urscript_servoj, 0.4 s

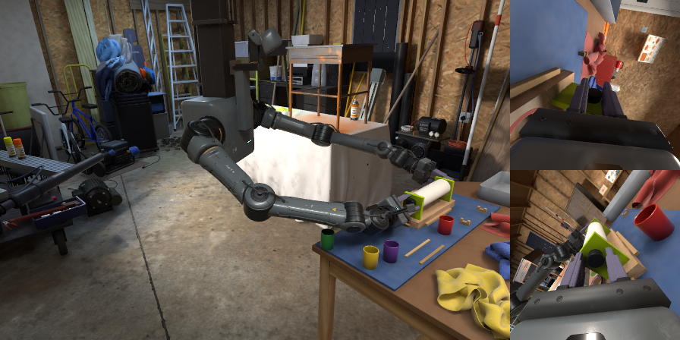R joints 59 23 -60 52 -19 34 -88, 751 -42 94, 48 88 -1, 64 -35 -68, 39. L joints 67 20 -57 35 -19 9 -37, 876 189 93, 85 -46 -26, 23 -13 97, 27. Torso joints 239. Base. Camera 714 -1171 613, -41 84 -35, 90 42 -4
servoj([1.0272, 0.3973, -1.0488, 0.9101, -0.3378, 0.5942, -1.5275]) # right
rq_move(148) # right
servoj([1.1768, 0.3438, -0.9992, 0.6147, -0.3321, 0.1491, -0.6376]) # left
rq_move(182) # left
set_torso([0.239])
set_base([0.000, 0.000, 0.0000])

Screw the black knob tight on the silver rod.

servoj([1.1081, 0.4411, -1.3201, 0.9403, -0.0520, 0.6131, -2.1388]) # right
servoj([1.1760, 0.3435, -0.9989, 0.6160, -0.3301, 0.1467, -0.6378]) # left
rq_move(251) # left
set_base([0.000, 0.000, 0.0002])
